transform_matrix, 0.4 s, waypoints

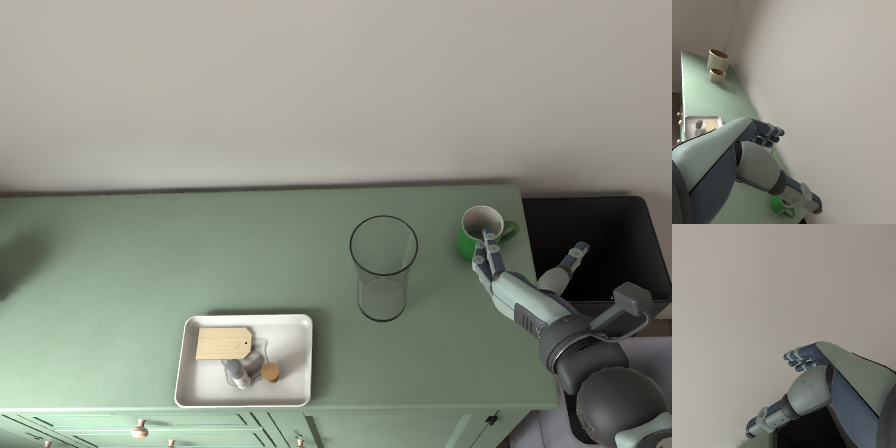R 519 -63 322, 50 86 1, 86 -50 -7, 81, tips 13 -10 103, 18 89 104, 3 90 105, -11 90 102. L 442 415 468, 91 -35 -25, -29 -93 23, 81, tips 13 10 103, 18 -89 104, 3 -89 105, -11 -90 102. Camera 126 600 1050, 51 5 -86, 0 -100 -5
right matrix: 0.053 0.862 0.503 0.519 -0.042 -0.502 0.864 -0.063 0.998 -0.067 0.010 0.322; gripper: 0.081; thumb: 0.013 -0.010 0.103; index: 0.018 0.089 0.104; middle: 0.003 0.090 0.105; ring: -0.011 0.090 0.102
left matrix: 0.306 -0.293 0.906 0.442 0.133 -0.929 -0.345 0.415 0.943 0.226 -0.245 0.468; gripper: 0.081; thumb: 0.013 0.010 0.103; index: 0.018 -0.089 0.104; middle: 0.003 -0.089 0.105; ring: -0.011 -0.090 0.102

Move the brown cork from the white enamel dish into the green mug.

right matrix: 0.052 0.862 0.503 0.520 -0.043 -0.502 0.864 -0.064 0.998 -0.067 0.011 0.278
left matrix: 0.305 -0.293 0.906 0.442 0.133 -0.929 -0.345 0.415 0.943 0.226 -0.244 0.424
